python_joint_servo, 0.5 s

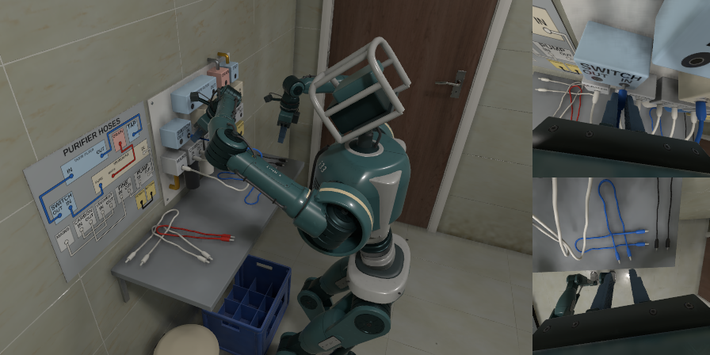R joints 138 76 -120 126 103 -90 39, 365 -311 1053, 16 2 -99, 15 -99 1, 28. L joints 117 1 -100 72 82 -76 73, 583 -61 1133, 63 -1 -78, -2 -100 0, 13. Torso joints 375. Base. Camera -62 955 1763, 30 -78 -56, -93 -37 1
right.servo_j([2.414, 1.318, -2.096, 2.198, 1.791, -1.573, 0.684])
right.gripper.move(0.028)
left.servo_j([2.037, 0.018, -1.746, 1.263, 1.426, -1.328, 1.268])
left.gripper.move(0.013)
torso.move(0.375)
base.move(0.000, 0.000, 0.000)

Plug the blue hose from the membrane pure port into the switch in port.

right.servo_j([2.409, 1.315, -2.099, 2.192, 1.789, -1.569, 0.680])
left.servo_j([2.024, -0.014, -1.767, 1.164, 1.439, -1.295, 1.204])
left.gripper.move(0.000)
